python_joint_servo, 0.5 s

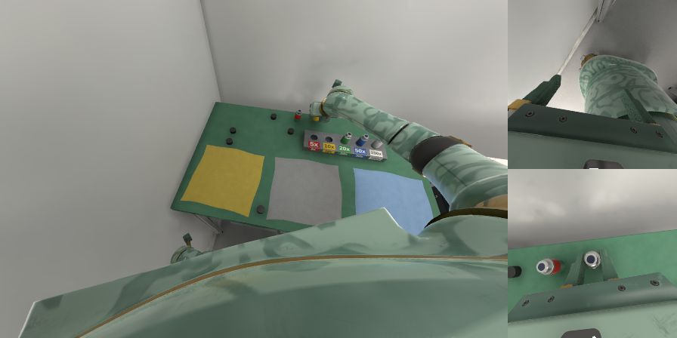R joints 45 46 -49 75 50 -64 -115, 611 -423 811, 54 -19 -82, -32 -95 0, 27. L joints -21 1 -13 91 15 -74 35, 178 183 559, 0 1 -100, 0 -100 -1, 110. Torso joints 334. Base. Camera 130 -16 1352, 46 -12 -88, -24 -97 0
right.servo_j([0.790, 0.803, -0.852, 1.305, 0.868, -1.114, -2.012])
right.gripper.move(0.027)
left.servo_j([-0.365, 0.025, -0.218, 1.580, 0.267, -1.300, 0.610])
left.gripper.move(0.110)
torso.move(0.334)
base.move(0.000, 0.000, 0.000)

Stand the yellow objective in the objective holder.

right.servo_j([0.779, 0.919, -0.819, 1.531, 0.955, -1.285, -1.886])
right.gripper.move(0.020)
left.servo_j([-0.366, 0.025, -0.218, 1.581, 0.267, -1.300, 0.611])
